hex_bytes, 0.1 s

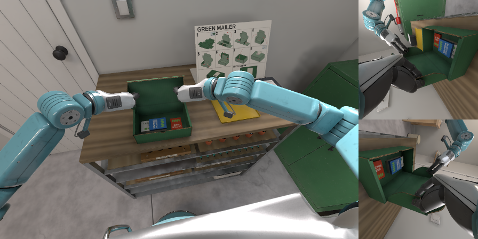R 18 369 416, -17 57 81, -98 1 -21, 0, tips 16 40 123, 20 52 124, 1 51 124. L -187 370 384, -11 57 82, -99 0 -13, 0, tips 16 -40 122, 21 -52 124, 4 -54 123. Base. Camera 545, 0 79 61, 100 0 0

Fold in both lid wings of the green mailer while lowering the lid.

8358197E18877A0853FFF80080080080080080080080080083A7E57DD79679A7ABFFF800800800800800800800800800800800800
